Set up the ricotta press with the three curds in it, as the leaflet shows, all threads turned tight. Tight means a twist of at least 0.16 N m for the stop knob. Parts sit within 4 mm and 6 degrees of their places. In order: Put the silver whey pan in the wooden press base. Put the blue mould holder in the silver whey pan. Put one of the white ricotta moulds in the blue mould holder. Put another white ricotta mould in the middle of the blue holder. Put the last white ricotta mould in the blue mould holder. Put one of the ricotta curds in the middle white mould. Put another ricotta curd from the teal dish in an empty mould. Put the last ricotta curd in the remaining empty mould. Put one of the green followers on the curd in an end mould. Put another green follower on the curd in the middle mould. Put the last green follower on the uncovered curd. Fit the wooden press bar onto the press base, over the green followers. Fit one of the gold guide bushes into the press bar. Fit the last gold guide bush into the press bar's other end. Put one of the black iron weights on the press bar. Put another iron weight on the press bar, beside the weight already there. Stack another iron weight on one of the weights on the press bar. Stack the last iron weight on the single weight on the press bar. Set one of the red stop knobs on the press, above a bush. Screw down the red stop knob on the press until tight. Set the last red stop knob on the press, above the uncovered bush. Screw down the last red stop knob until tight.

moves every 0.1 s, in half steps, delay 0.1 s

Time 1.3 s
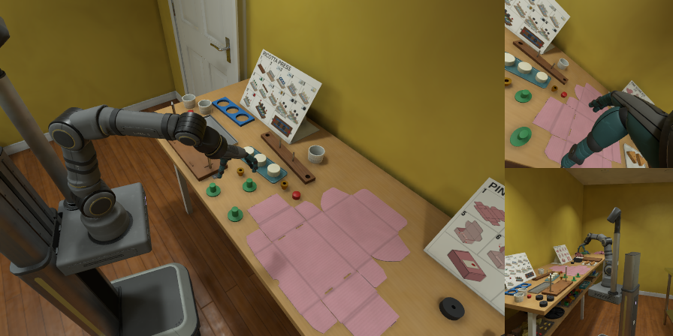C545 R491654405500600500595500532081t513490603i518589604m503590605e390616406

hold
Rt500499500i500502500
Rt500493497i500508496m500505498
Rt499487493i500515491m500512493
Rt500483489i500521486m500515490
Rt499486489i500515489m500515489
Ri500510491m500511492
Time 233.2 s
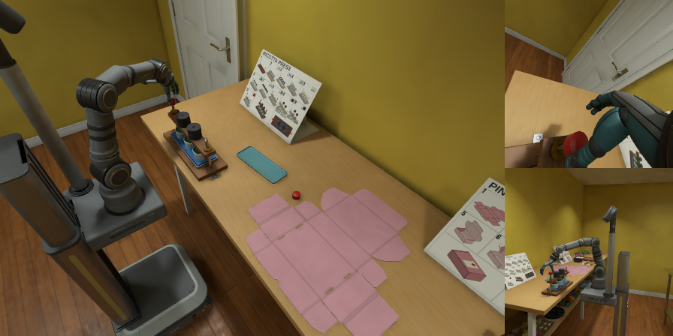C545 R414679546500600500513500599077t510491602i520580605m505580606e390617447

R503500530t504506501
R517500525t501507501
R525500519t498506501
R532500508t496505501
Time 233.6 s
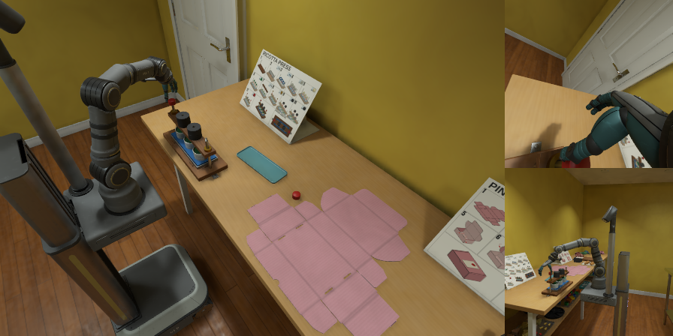C545 R412679551500600500514500599072t519496604i520580605m505580606e391618450

R537500499t493504501
R537500489
R534502479t490500500
R525502470t488495499
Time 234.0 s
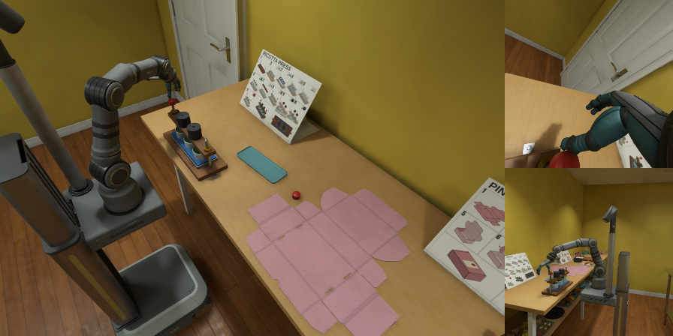C545 R416679552500600500514500599062t524505605i520580605m505580606e393618452

R510504464t486490498
R496504465t487485498
R481504469t493482498
R473500481t499485498
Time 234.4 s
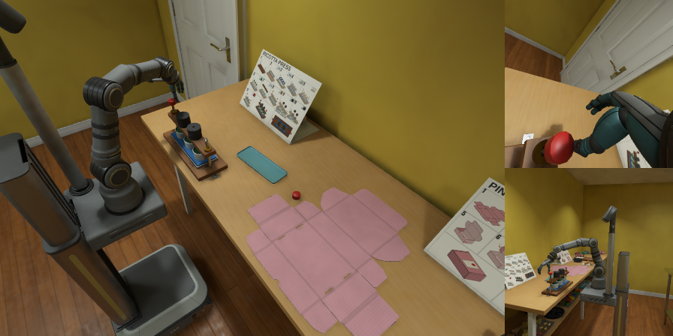C545 R420679548500600500514500599061t507507604i520580605m505580606e392618449

R468500492t503490499
R470498503t506495500
R473500514t507499501
R480500523t508502501
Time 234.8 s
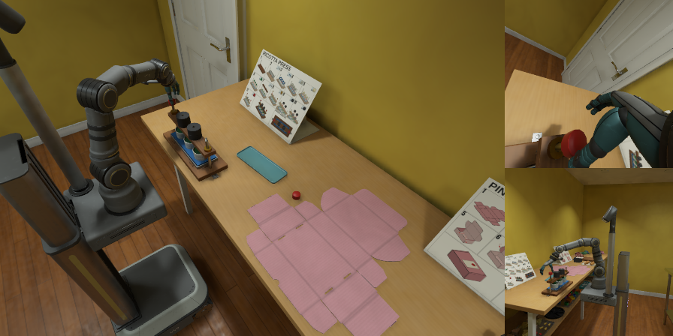C545 R415679546500600500513500599076t504491602i520580605m505580606e390617447

R489500529t509505502
R502500532t508508502
R515500529t504510502
R520500520t500510501
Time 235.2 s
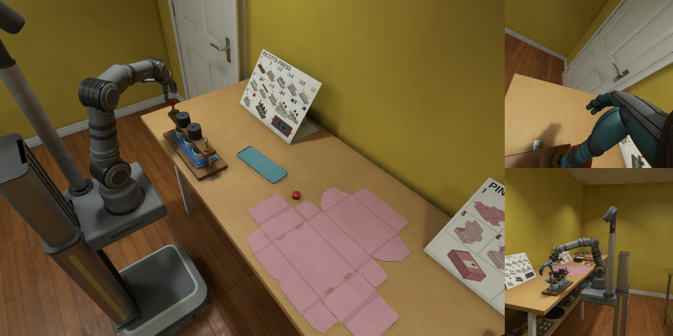C545 R412679550500600500513500599076t515491603i520580605m505580606e391617449

Rt497509501
Rt495508500
Rt493505500
R507500499t491504500
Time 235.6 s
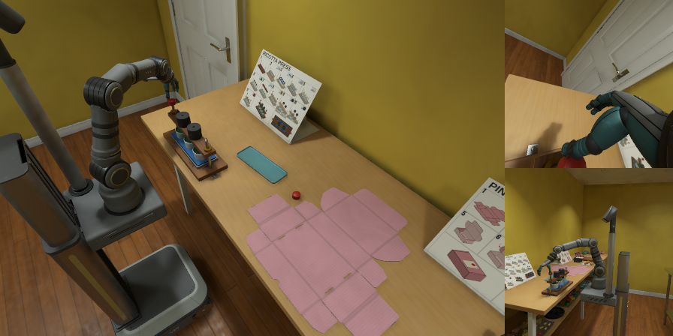C545 R413679552500600500514500599068t520500604i520580605m505580606e392618452

Rt492500500
R506500498t492498500
R512500499t492497500
R518500497t492496500
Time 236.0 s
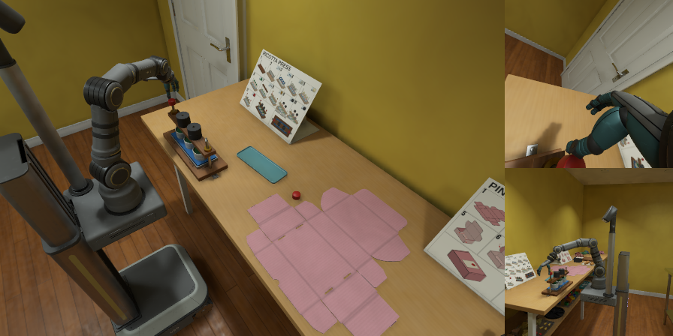C545 R413679553500600500514500599063t515505605i520580605m505580606e393618452

R522500496t493495499
R525500496500498500500t492493499
R526500495t490492498
R527500492t488491498
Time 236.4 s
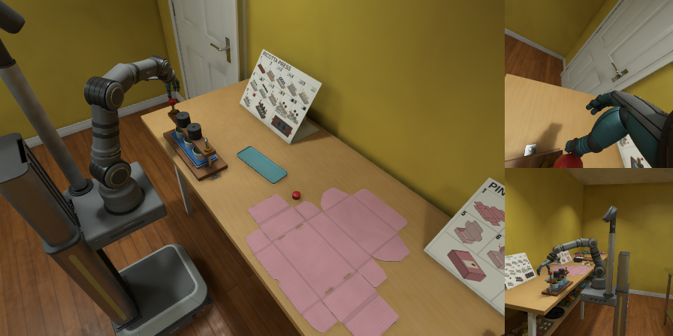C545 R415679553500600500514500599063t517505605i520580605m505580606e393618452

R526500488t486491497
R526500485t484490497
R503498498500500500500t481488497
Rt480486496
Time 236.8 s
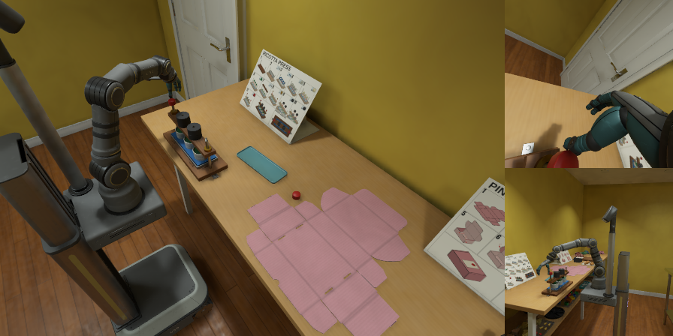C545 R416679553500600500514500599061t520507605i520580605m505580606e393618452

R497502500t482483495
Rt487484495
Rt490483495
Rt492484495
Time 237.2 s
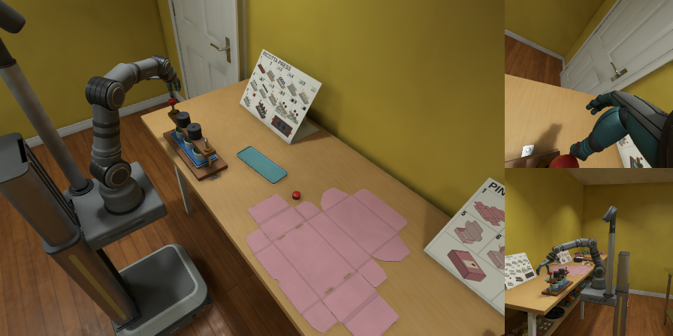C545 R415679553499600500515500599063t509505605i520580605m505580606e393619452

R508500491t495487496i500499500
R502498493500500500500t502499499i500493500m500494499
R496492498t503505500i500489500m500489500
R491480502500502500500t503500501i500498500m500498500
R492462503t503507500i500496500m500496500
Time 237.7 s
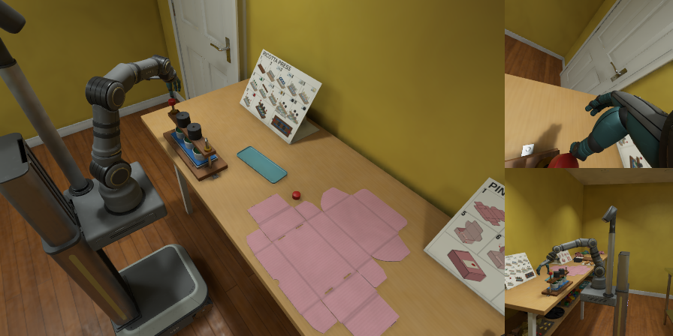C545 R416679553499600500515500599054t510507604i520573605m505574605e393618452

R495464481t502514499i499493500m500494499
R494476446t500497500i500499500m500499500
R492492418t500497500i500499500m500498500
R487500404
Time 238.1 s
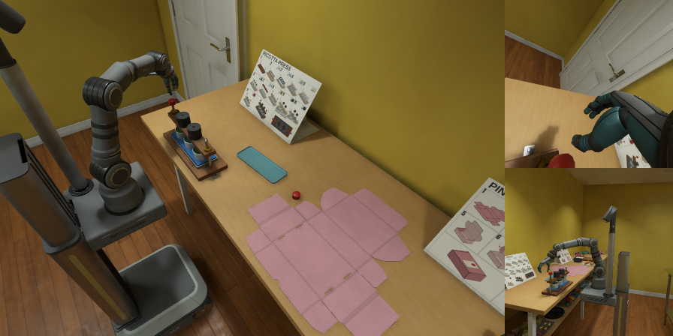C545 R414674551500600500515500599041t513515605i519568605m505569605e391617450

R490514422
R496530452
R500536480
R502530496
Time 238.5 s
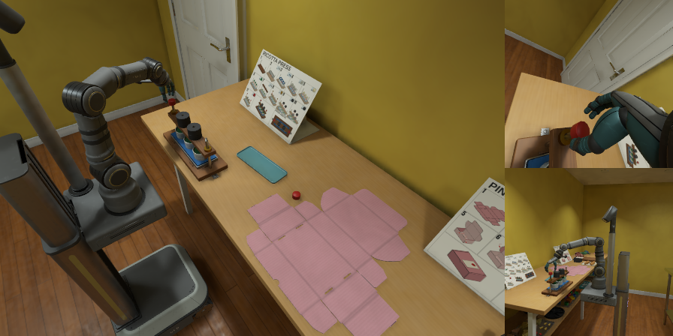C545 R412675538500600501515499599046t513510605i520568605m505569605e384615439

hold
hold
R502502499
hold
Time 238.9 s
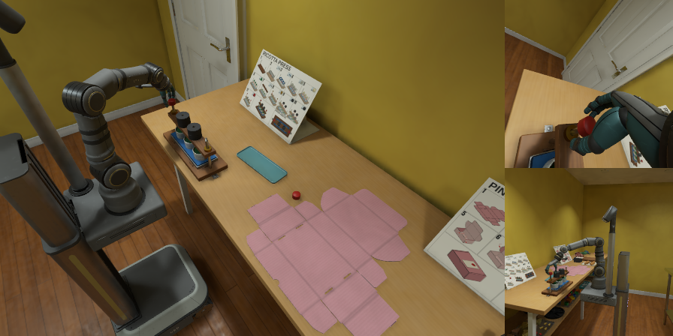C545 R412679538500600500515500599046t513510605i520568605m505569605e384615440

hold
hold
R511498507t500504500i500496500m500496500
R519498511t500509500i500491500m500491500
R519500511t500512500i500488500m500488500
